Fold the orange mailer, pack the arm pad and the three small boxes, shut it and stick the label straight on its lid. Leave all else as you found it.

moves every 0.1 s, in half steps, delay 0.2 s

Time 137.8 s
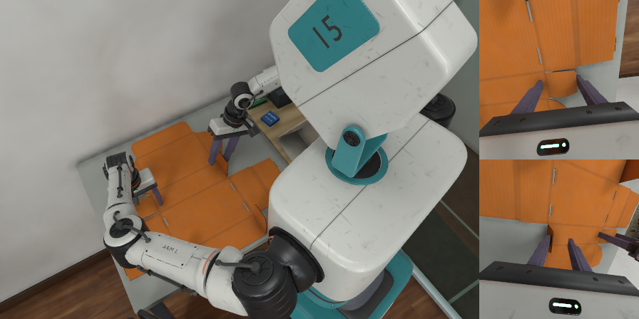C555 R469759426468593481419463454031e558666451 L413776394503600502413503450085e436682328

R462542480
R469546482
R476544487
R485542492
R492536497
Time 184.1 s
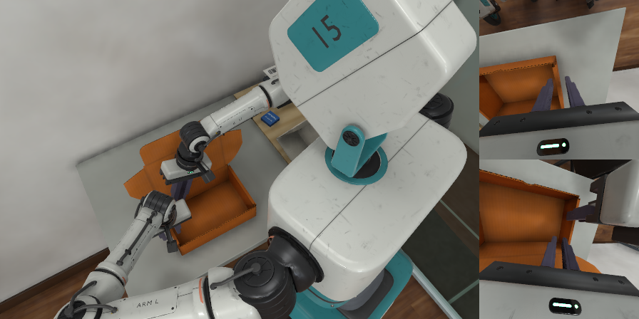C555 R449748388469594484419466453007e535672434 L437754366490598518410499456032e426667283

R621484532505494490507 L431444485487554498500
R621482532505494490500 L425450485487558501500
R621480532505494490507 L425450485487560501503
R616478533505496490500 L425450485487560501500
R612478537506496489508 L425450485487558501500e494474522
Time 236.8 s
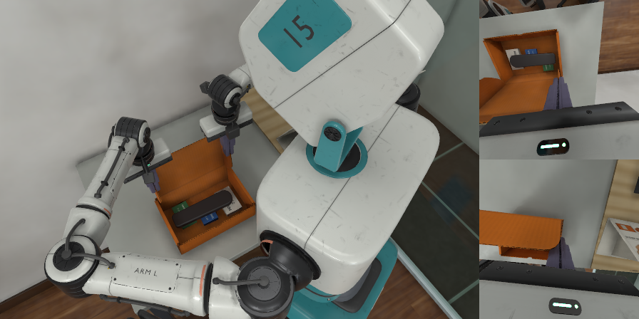C555 R483727411493599514589500545002e537667457 L433728383491599513416500446002e424657297

R525548456517500510500e450498466 L522548458516498509500
R523554460517498510500e450512459 L520554462516500509500
R519560465516498509500e447514452 L518560466516500509500
R517560471516498506500e449514450 L514560471515502507500
R515548483510492500500e470512467 L508546480505508507500
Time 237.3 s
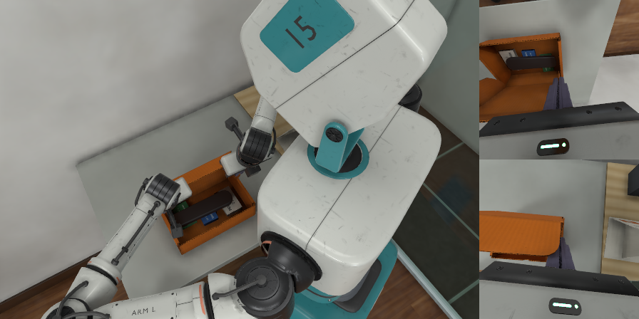C555 R489737400478590537589503545003e521667445 L439737372478590538416502446002e427665276

R513532494504488495500e492508488 L501532487496512505500
R508518497500492493500e501506502 L500518493
R504512499 L499512496492502498500
L501510497
hold
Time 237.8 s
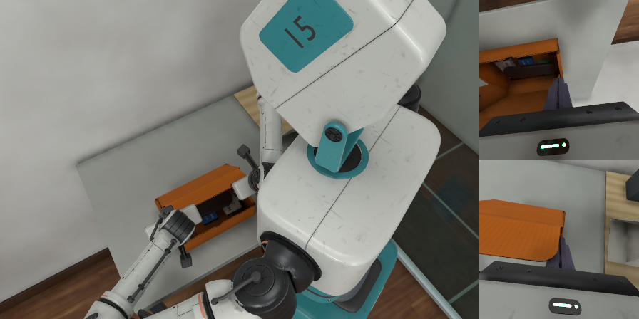C555 R492744397474585546586499550002e516669439 L440744368474585546413500451002e429668270

L498500501500500500500
hold
R502508499
hold
hold
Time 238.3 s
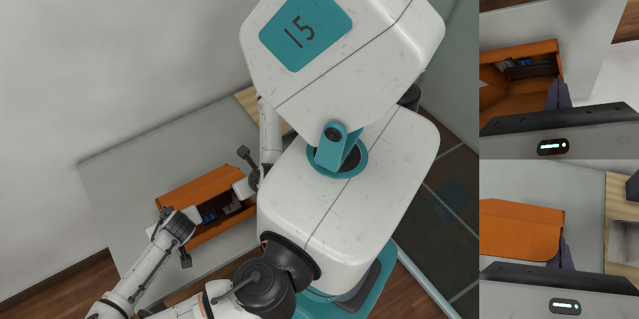C555 R492744397474585546586499550002e516669439 L440744368474585546412499452002e429668270

L500500500
hold
hold
hold
L500500500500500500520
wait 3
L501498497496500498500
L501482480484500491500
L495464465476500487497
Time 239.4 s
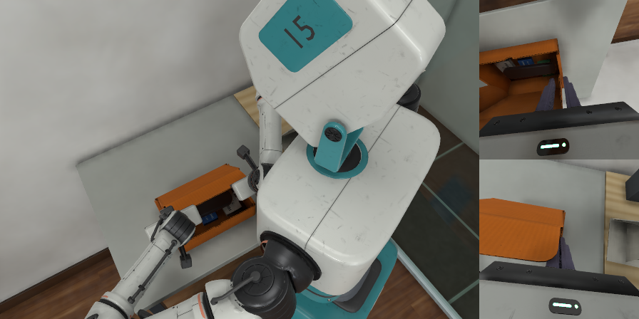C555 R492744397474585546586499550002e516669439 L440744368474585546412499452022e429668270

L465464471477502484507
L434470489479502480490
L432466532483502475500
L452460572486502473491
L496472586481500472500
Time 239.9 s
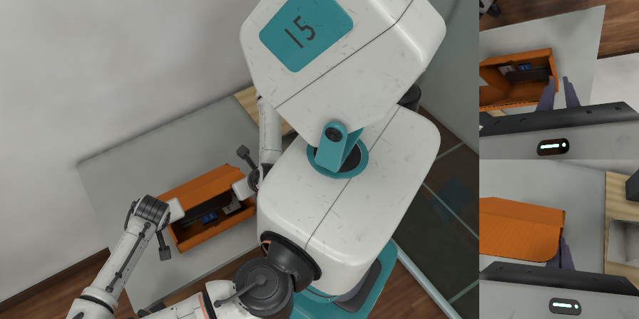C555 R492744397474585546586499551002e516669439 L431736363488595530412503453019e427658272

R503508501493498497520 L539494578475500474500e487490636
L569516557475500481500
R503504498493500497500 L579528533479500488500
R514482488488502494500 L552522515488500494500
R529460482480500489500e518464526
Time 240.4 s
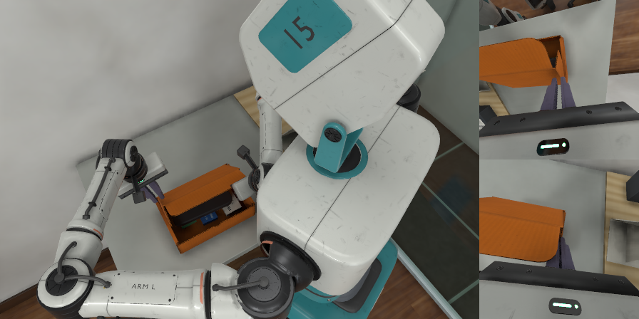C555 R492745397474586545586499551020e517670440 L438733383511599510413514452009e424658303

R549468498480500489500e531452542
R561484518483496490500e551462552
R540484519493474486500 L502502499
R511476509502450482503
R498472504504440481500 L501502497
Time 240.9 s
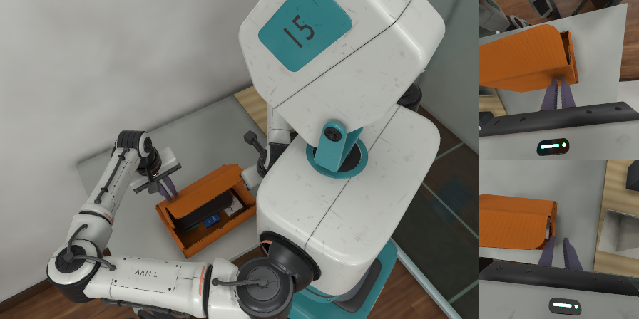C555 R503738397481593531584499554022e526660450 L442735384512599507414514451009e425658305

R496474505504438481504 L501504497
R499474506505440482500
R499474506505440482500 L501504497
R498474504506438481500
R498474504506438481503e516462506
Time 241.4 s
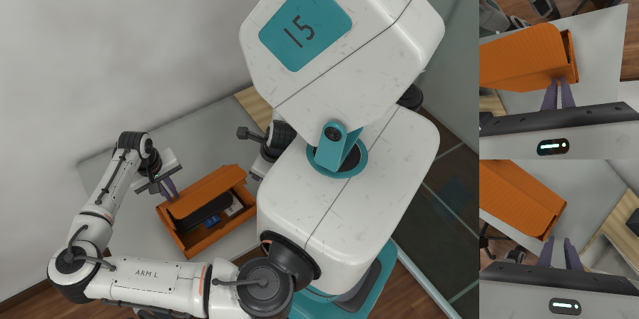C555 R503730399482595524540484590026e532649454 L442735384512599507414514452009e425658305

R498474504504438481500e521466510 L502502499
R496472505504438481508e519474506 L502502496
R491474501505440482500e510474500 L502504496
R478478493503442483528
R451486478501458487500 L499502498
